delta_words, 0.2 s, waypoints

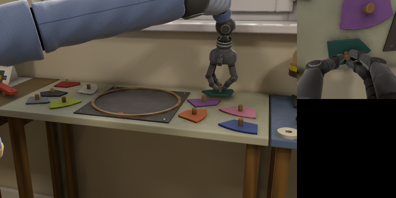R 301 410 1449, 2 97 23, -91 -8 41, 6, tips 0 -17 177, 15 15 178, -15 9 177. Base. Camera 455, -1 31 95, 100 2 0

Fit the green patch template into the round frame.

R left 1 up 12 tipaway 0 close 4t500502498i500497499m500500500 B500500500
